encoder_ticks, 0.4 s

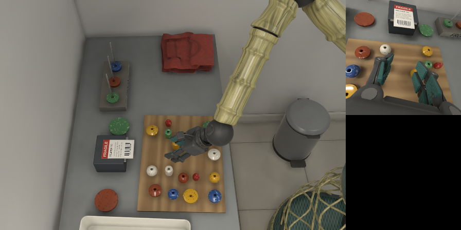R joints 128 14 45 110 -108 -51 107, 794 13 101, 61 -6 -79, -9 -100 0, 58. Torso joints 584. Base. Camera 688 596 1234, 10 -54 -84, -98 -18 -1
3504,2204,2555,3301,817,1465,3266,58,584,0,0,2048

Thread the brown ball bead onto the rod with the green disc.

3502,2152,2591,3325,821,1430,3328,58,585,0,0,2048
